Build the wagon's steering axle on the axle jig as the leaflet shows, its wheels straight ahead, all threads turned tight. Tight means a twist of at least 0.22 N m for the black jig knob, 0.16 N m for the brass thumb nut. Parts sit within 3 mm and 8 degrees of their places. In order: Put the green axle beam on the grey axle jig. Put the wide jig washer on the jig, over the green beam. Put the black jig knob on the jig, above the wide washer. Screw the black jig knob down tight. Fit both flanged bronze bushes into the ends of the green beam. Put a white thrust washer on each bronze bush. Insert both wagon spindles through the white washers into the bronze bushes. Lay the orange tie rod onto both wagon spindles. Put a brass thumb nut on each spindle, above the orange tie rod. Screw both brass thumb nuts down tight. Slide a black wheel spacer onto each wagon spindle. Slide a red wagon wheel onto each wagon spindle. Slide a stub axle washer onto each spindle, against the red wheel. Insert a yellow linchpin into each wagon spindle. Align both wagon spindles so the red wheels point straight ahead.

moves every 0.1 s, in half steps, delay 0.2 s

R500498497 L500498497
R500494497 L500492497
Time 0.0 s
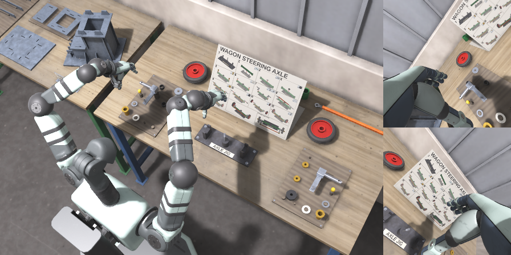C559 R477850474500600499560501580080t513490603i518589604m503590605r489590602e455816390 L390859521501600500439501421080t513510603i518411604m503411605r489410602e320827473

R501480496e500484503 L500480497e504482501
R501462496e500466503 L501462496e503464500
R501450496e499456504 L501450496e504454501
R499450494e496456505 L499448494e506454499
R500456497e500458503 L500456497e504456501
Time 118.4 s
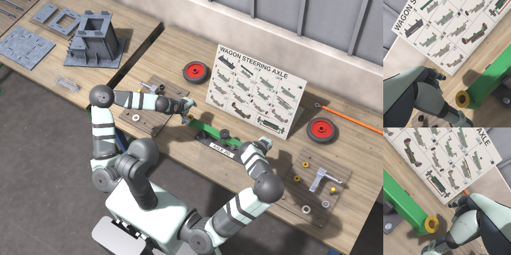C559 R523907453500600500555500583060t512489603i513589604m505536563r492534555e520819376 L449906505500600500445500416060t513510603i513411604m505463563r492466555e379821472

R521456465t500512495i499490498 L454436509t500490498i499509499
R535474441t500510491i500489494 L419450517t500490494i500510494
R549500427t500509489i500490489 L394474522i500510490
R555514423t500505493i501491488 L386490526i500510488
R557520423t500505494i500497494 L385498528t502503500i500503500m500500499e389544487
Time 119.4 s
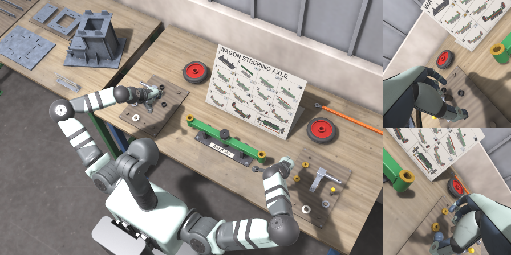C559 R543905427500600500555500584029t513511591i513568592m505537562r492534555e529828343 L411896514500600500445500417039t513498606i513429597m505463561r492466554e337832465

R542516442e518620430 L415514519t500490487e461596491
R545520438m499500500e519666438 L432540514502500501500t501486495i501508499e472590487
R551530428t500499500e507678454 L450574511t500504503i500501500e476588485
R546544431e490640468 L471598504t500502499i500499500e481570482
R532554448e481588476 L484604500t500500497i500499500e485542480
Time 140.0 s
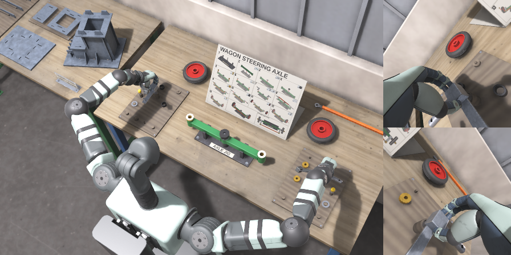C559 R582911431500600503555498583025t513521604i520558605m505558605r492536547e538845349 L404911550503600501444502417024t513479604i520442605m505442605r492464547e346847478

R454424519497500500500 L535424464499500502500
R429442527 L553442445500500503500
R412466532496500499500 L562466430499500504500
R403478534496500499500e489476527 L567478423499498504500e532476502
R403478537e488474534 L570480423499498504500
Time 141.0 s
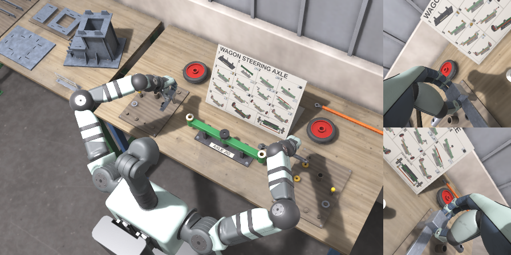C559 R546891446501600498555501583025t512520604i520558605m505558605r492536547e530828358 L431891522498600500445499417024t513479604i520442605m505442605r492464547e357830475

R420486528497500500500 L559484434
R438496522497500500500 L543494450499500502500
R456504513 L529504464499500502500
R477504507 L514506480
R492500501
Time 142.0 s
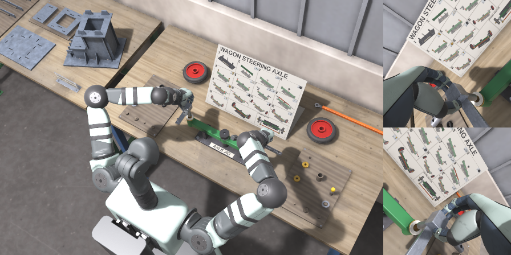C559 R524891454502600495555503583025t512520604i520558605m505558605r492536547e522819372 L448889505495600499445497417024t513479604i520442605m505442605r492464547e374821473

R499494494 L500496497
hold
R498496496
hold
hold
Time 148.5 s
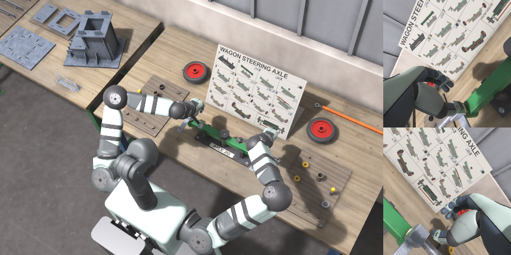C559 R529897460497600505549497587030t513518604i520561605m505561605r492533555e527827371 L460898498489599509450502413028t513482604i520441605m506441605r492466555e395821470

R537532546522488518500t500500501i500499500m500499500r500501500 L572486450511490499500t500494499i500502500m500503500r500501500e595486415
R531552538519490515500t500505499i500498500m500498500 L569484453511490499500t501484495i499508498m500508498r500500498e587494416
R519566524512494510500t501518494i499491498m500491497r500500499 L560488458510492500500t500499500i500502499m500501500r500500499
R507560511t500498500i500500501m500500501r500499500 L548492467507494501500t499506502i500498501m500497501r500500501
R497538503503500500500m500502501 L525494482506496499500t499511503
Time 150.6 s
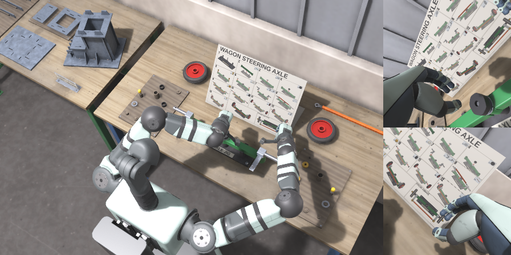C559 R541912475477594525540486591024t513521604i519557606m505558605r492534556e536846373 L488893481486597521461515409023t513479604i520443605m505442605r492466556e427822447

hold
hold
B504497499
B511491496
B520483493
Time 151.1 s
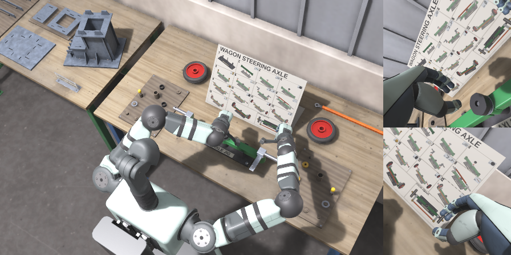C559 R541912475477594525540486591024t513521604i519557606m505558605r492534556e536846373 L488893482486597521461515409023t513479604i520443605m505442605r492466556e427823449

B528477490
B536471487
B542466485
B546461484
B549459483
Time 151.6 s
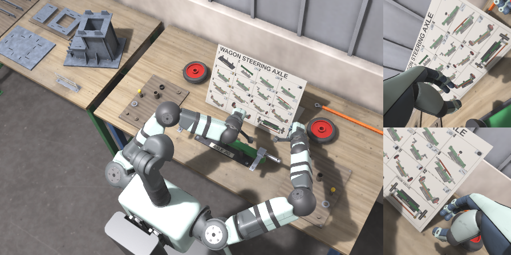C559 R557912476478594525542486590024t513521604i519557606m505558605r492534556e550847375 L505893484487597522458514410023t513479604i520443605m505442605r492466556e444823452

B552457481
B552456481
B552456481
B551457482
B548460482
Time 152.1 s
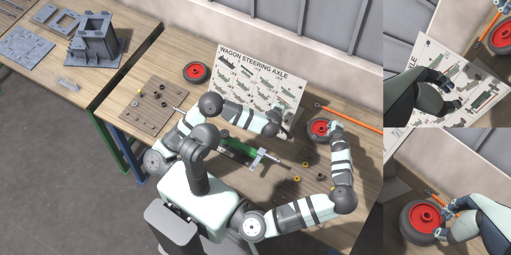C559 R597912475479594527548486587024t513521604i519557606m505558605r492534556e583846374 L544893487488597522453514413023t513479604i520443605m505442605r492466556e481823459

B543464484
B538469486
B531474489
B524480492
B515487495
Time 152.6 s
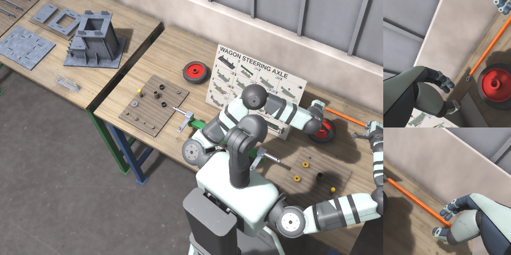C559 R633912472481594528553486584024t513521604i519557606m505558605r492534556e613846372 L582893487489597523447514416023t513479604i520443605m505442605r492466556e517823463

B507494497
hold
hold
hold
hold
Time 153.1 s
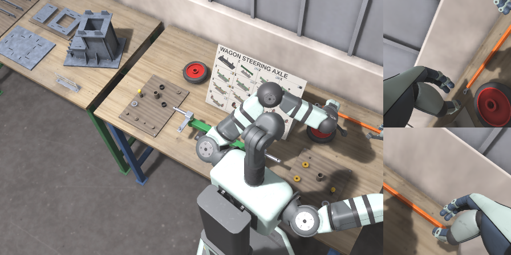C559 R644912471482594528554486583024t513521604i519557606m505558605r492534556e622846371 L593893486490597523446514417023t513479604i520443605m505442605r492466556e527822464

hold
hold
hold
hold
R502506507 L507520516e512512494
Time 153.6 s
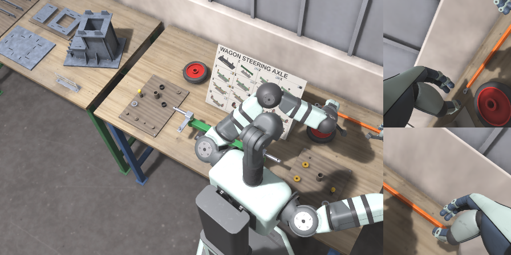C559 R644912471481594528554486583024t513521604i519557606m505558605r492534556e622846371 L593893486490597523446514417023t513479604i520443605m505442605r492466556e527823464

R510516516 L521542535e521526496
R517524524 L533560548
R519526528 L537564553
R517526529 L537566553498502499500e532568521
R516524528 L535564552e530572520
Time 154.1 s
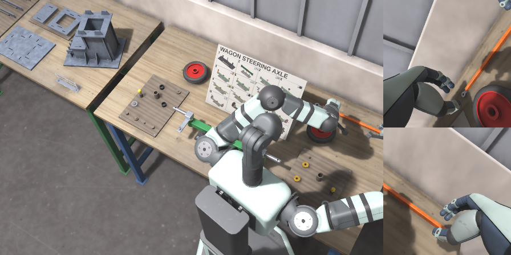C559 R646915474481594528554486583024t513521604i519557606m505558605r492534556e622848375 L597901492490597523446514417023t513479604i520443605m505442605r492466556e531828464

R514520524 L532562549e529576516
R514518521 L532558546e527576504
R512518517 L527550540e520570501
R509514515 L520538532501502498500
R502506507 L509520518
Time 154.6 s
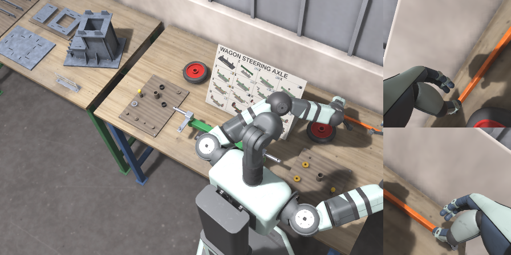C559 R651921481481594528554486583024t513521604i519557606m505558605r492534556e621854384 L606918507490597522446513417023t513479604i520443605m505442605r492466556e538845468

R499500502 L501506506
hold
hold
hold
hold
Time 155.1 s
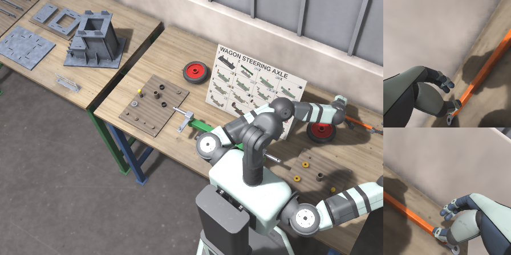C559 R652924483481594528554486583024t513521604i519557606m505558605r492534556e621856387 L610923511490597523445514417023t513479604i520443605m505442605r492466556e541852467

L494498501
L493498499
hold
hold
hold
R492524506498498499500 L494524511
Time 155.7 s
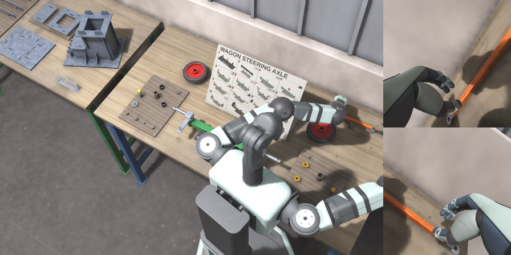C559 R652924483481594528554486583024t513521604i519557606m505558605r492534556e621856387 L609923511490597523445514417023t513479604i520443605m505442605r492466556e540852468

R487550513 L494546521498500499500
R485558516 L494554521
R487544513 L493542515
R491522505 L493522505
hold
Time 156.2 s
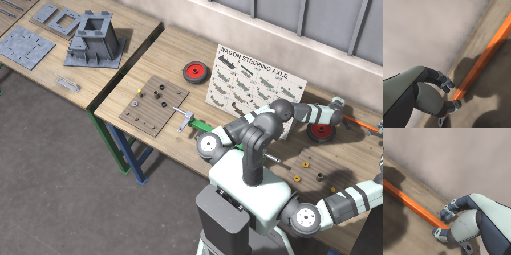C559 R651933485481594527554487583024t513521604i519557606m505558605r492534556e620861391 L609932515490597522445514417023t513479604i520443605m505442605r492466556e541858469

hold
hold
Rt500501501i500497500m500498500 Lt500498500i500502500m500502500
Rt500504500i500494499m500495500 Lt500495500i500506500m500505500
Ri500493499 Lm500505500
Rt500505500i500494500m500495500 Lt500496500i500506500m500505500
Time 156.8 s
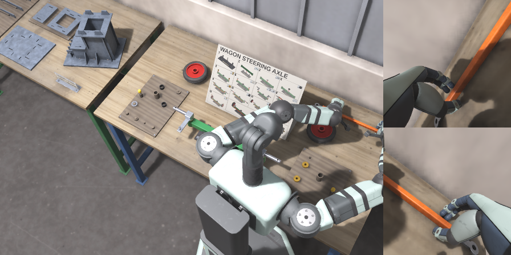C559 R650935486481594528554486583023t513522604i520557606m505557605r492534556e620862392 L609934515490597523445514417023t513478604i520443605m505442605r492466556e541860469

Rt499504500i501500500m500495500 L496498499t500496500i500506500m500505500
Rt499504500i500501500m500495500 Lt500496500i500506500m500505500
Rt499504500m500495500 Lt500496500i500501500m500506500
Rt499505500m500499500 Lt500499500i499503499m500501499
Rt500505498i500496499m500497498 Lt501493498i499505498m500503498r500500499
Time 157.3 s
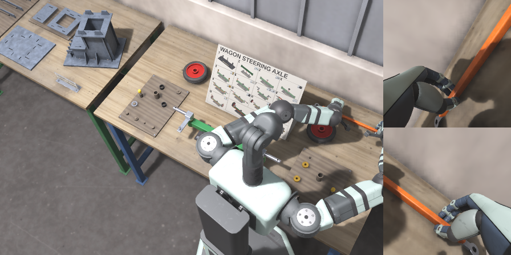C559 R650935486481594527554486583011t513527605i520552605m505550606r492534556e620862392 L609934515490597523445514417010t513473605i521451606m505450606r492466556e541860469

Rt501512496i499493498m500494497r500500497 Lt501486495i498509497m499506496r500500497
Rt501516493i499491497m499491495 Lt502482493i498510496m499508496
Rt501513495i499494498m499492496
Rt500510497i499496499m499494497r500500498 Li498510497m500508497r500500498
Rr500500498 Lr500500498
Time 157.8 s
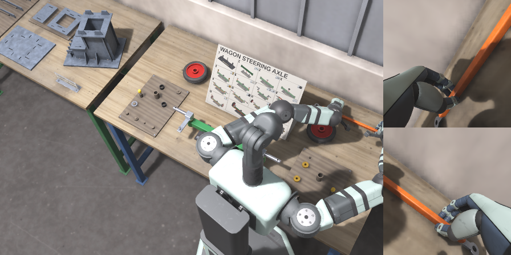C559 R650935486481594527554486583007t513530604i520550605m505549605r492534553e620863392 L609934515490597523445514417007t513471604i520452606m505451605r492466553e541860469

Rr500500498 Li498510496r500500498
Rr500500498
Lr500500498
Rr500500498
hold
Lr500499498
Rr500501498
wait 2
R496470499 L496470499r500499499
R496438499r500501499 L494440501
R496404502t501511496 L494408501
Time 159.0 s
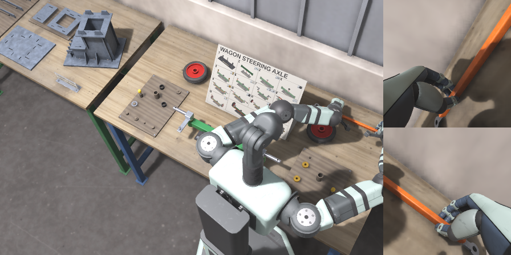C559 R650935486481594527554486583008t513529604i519550605m505549605r492535547e620862392 L609934515490597523445514417007t513471604i521452606m506452605r492465548e541860469

R493388499t501513495i500495498m500493497 L493390499
R496378499t502514495i499494498m500492497 L493380499
R493382499t502515494m500492496e489450491 L492382501
R487386497 L489386501500502500500
R478386495500502500500 L482388503502504501500
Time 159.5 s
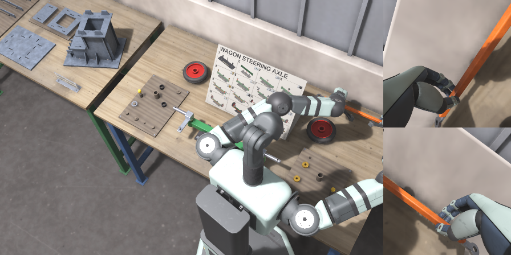C559 R650912486482594528554486583007t513529604i520550605m505549605r492536546e619849388 L609912515491597523445514417007t513471604i521452605m506452605r492464547e538845469

R467388493500506500500 L472390503502506501500
R457388493500508500500 L463390504500508500500
R451390491500510500500 L459392506500510500500
R448394491500510500500 L459396506500510500500
R445398491500510500500 L457400506500510500500e455456507
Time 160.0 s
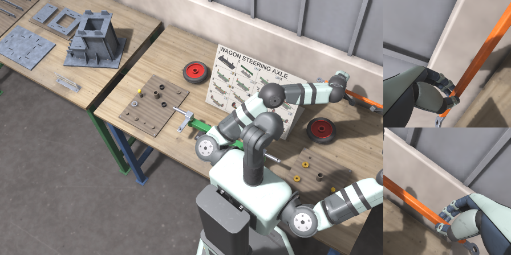C559 R644884484483594528557486581007t513530604i519550605m505549605r492536546e614833384 L604883515491597523442514420007t513471604i521452605m506452605r492464547e529827468

R441406490500512500500 L454406506500512500500
R433430487500514500500 L450432508500514500500
R433458487500514500500 L449458505500512500500
R455480492 L465480502500508500500
hold
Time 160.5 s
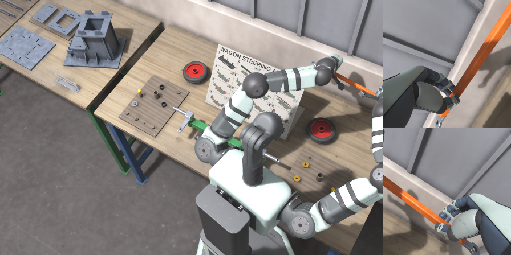C559 R630860482486594530565486575007t513530604i519550605m505549605r492536546e606819380 L593859517494597524433514427007t513471604i521452605m506452605r492464547e515814470

L500500500
hold
hold
R494494498
L493494497
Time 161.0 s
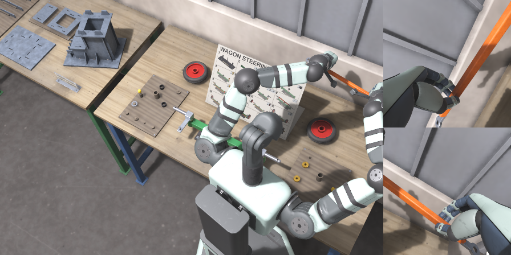C559 R625858481487594530568486572007t513530604i519550605m505549605r492536546e604817379 L590857517495597524431514429007t513471604i521452605m506452605r492464547e510812472

L493494497
hold
hold
Rt500514495
hold
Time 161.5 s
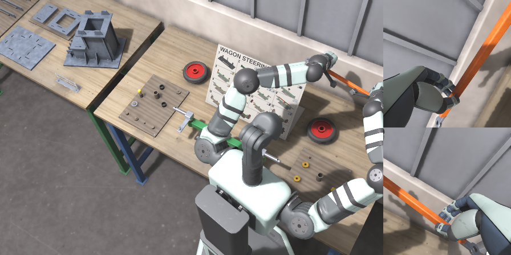C559 R625858481487594530568486572007t513530604i519550605m505549605r492536546e604817379 L589856517495597524431514429007t513471604i521452605m506452605r492464547e509811472

L494498498 B499501500
B494504502
B486510505
B476516508
B468522510
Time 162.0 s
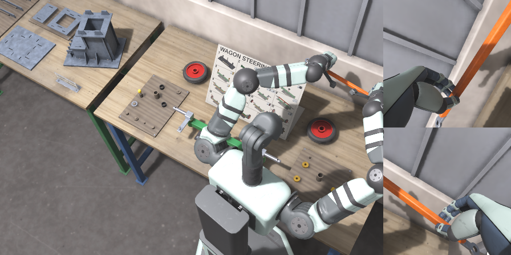C559 R624858481486594530568487572007t513529604i519550605m505549605r492536546e603817379 L588857517494597524431514429007t513471604i521452605m506452605r492464547e508811472

B461527513
B455532515
B449535517
B445537518
B443538519
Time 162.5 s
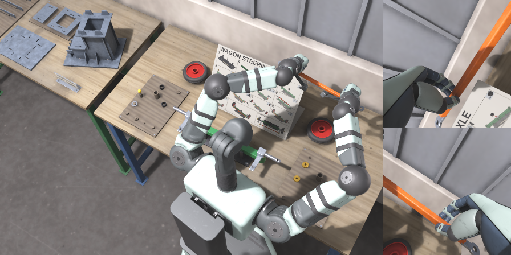C559 R595858481485594530564486575007t513529604i519550605m505549605r492536546e582817378 L558856515494597524434514426007t513471604i521452605m506452605r492464547e483811468

Lt500483494i498509497m499508496r500499500 B443539519
B443539519
B444538519
B446536518
B452533516
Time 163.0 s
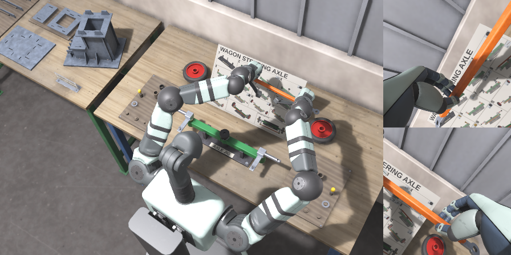C559 R553858479483594529559486580007t513529604i519550605m505549605r492536546e548817376 L514856511492597524440514422007t513472604i521452606m505452605r492464547e444811458

B457529514
B464525512
B471520510
B480514507
B488508504
